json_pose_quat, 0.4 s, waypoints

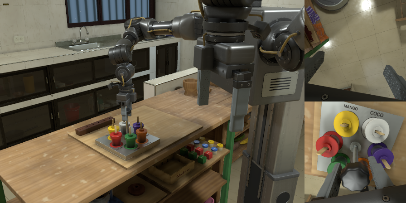R 402 -359 159, 0 0 -100, -55 -83 0, 49. L 381 423 490, 0 0 -100, 0 100 0, 110. Base. Camera 618 836 677, -26 -90 -35, -96 27 0
{"right": {"position": [0.402, -0.359, 0.159], "rotation": [0.002, -0.958, 0.288, -0.001], "gripper": 0.049}, "left": {"position": [0.381, 0.423, 0.490], "rotation": [0.000, 0.000, -1.000, 0.000], "gripper": 0.110}, "base": [0.000, 0.000, 0.000]}

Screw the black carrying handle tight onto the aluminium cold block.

{"right": {"position": [0.402, -0.360, 0.159], "rotation": [0.001, -0.984, -0.176, 0.001]}}
